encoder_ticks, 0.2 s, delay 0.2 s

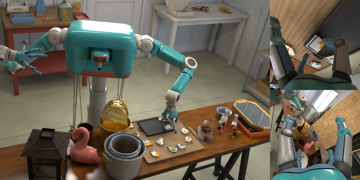R joints 8 49 26 116 132 -78 48, 352 -310 439, 20 98 -7, 98 -20 -5, 126, tips 0 -73 123, 72 0 123, 0 72 123, -72 0 123. L joints 6 71 -31 111 -120 78 -39, 310 463 44, -2 7 -100, 31 -95 -7, 57, tips 0 35 123, 96 0 109, 0 -35 124, -96 0 109. Torso joints 499. Base. Camera 1856 43 1215, -85 10 -51, 5 99 11
2141,2610,2345,3366,3544,1155,2594,126,0,-73,123,72,0,123,0,72,123,-72,0,123,2117,2861,1699,3310,686,2932,1603,57,0,35,123,96,0,109,0,-35,124,-96,0,109,499,0,0,2048

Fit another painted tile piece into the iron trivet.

2141,2610,2345,3365,3544,1155,2594,126,0,-73,123,72,0,123,0,72,123,-72,0,123,2188,2806,1720,3304,701,3033,1829,60,0,37,123,96,0,108,0,-37,124,-96,0,108,499,0,0,2048
